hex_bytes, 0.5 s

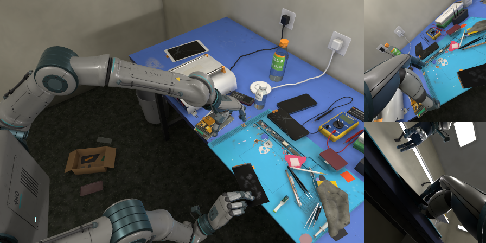R 146 789 379, 97 12 22, 7 -97 22, 14, tips 15 33 122, 24 62 123, 6 62 123, -9 31 78, -18 32 70. L 105 656 574, 2 100 -3, -85 0 -52, 93, tips 15 10 122, 23 -103 119, 6 -105 123, -9 -31 79, -18 -32 71. Camera 797, -6 74 67, 100 8 0

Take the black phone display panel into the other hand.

800800800800800800FFF80186C8018017907E3800782801800800800800800800800800800800800800000800800800800800800800800800800800800800800800
